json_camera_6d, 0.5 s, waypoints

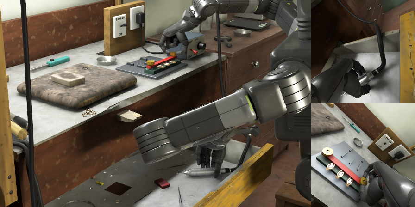R 63 -169 1834, -2 93 37, -87 -20 44, 10, tips 15 29 107, 18 63 109, 7 45 62, -10 43 56, -22 42 50. L 184 211 1643, -7 95 31, 15 32 -93, 37, tips 15 -21 125, 21 -73 126, 4 -73 125, -13 -73 122, -28 -76 110. Base. Camera 1458, 2 -93 -36
{"right": {"position": [0.063, -0.169, 1.834], "rotation": [-0.485, 0.315, -0.816, -0.874, -0.196, 0.444], "gripper": 0.010, "thumb": [0.015, 0.029, 0.107], "index": [0.018, 0.063, 0.109], "middle": [0.007, 0.045, 0.062], "ring": [-0.010, 0.043, 0.056], "little": [-0.022, 0.042, 0.050]}, "left": {"position": [0.184, 0.211, 1.643], "rotation": [0.986, 0.015, 0.167, 0.154, 0.321, -0.935], "gripper": 0.037, "thumb": [0.015, -0.021, 0.125], "index": [0.021, -0.073, 0.126], "middle": [0.004, -0.073, 0.125], "ring": [-0.013, -0.073, 0.122], "little": [-0.028, -0.076, 0.110]}, "base": [0.000, 0.000, 0.000]}

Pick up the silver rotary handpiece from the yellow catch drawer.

{"right": {"position": [0.062, -0.168, 1.832], "rotation": [-0.487, 0.316, -0.814, -0.873, -0.193, 0.447], "gripper": 0.000, "thumb": [0.022, 0.052, 0.094], "index": [0.023, 0.040, 0.094], "middle": [0.007, 0.044, 0.063], "ring": [-0.011, 0.042, 0.056], "little": [-0.021, 0.040, 0.052]}, "left": {"position": [0.185, 0.212, 1.642], "rotation": [0.986, 0.015, 0.168, 0.155, 0.317, -0.936], "gripper": 0.020, "thumb": [0.015, -0.027, 0.125], "index": [0.021, -0.062, 0.126], "middle": [0.004, -0.063, 0.125], "ring": [-0.013, -0.063, 0.122], "little": [-0.028, -0.068, 0.110]}, "base": [0.000, 0.000, 0.000]}
